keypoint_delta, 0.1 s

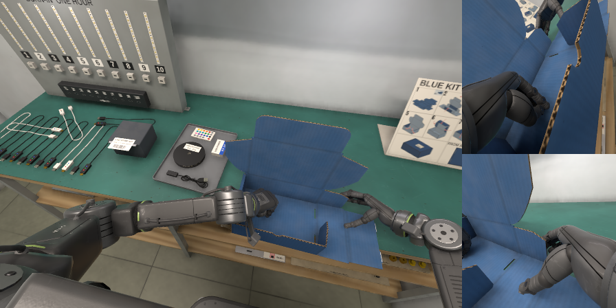R 323 561 260, -76 65 8, 5 -7 100, 72, tips 13 -3 104, 18 81 105, 3 81 105, -11 82 102, -23 82 89. L 105 586 263, 12 99 9, -82 15 -55, 0, tips 11 -39 99, 20 -37 104, 3 -38 103, -10 -42 103, -23 -44 92. Base. Head 12 50. Camera 1399, 0 77 64, 100 0 0

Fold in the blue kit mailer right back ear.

R477500461497500499501498508t500500500m500500500r500500500l499500500 L500510500498499498498500499t496504501i504493503m498496504r500500500l500500500 B500500500
